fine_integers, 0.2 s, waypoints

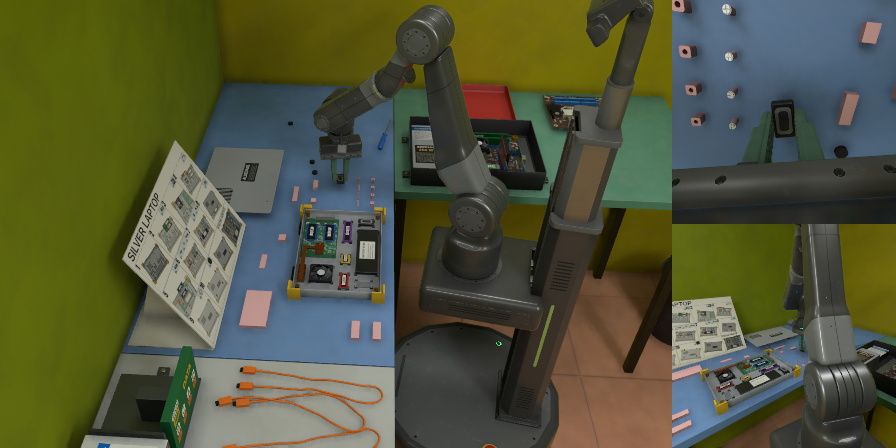R 445 -174 31, 0 0 -100, 94 35 0, 20. Base. Camera 95 1314 1151, 18 -74 -65, -97 -24 0
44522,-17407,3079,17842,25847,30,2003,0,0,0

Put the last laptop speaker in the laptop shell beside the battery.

43808,-14493,6079,16354,26828,33,3,-19,13,0
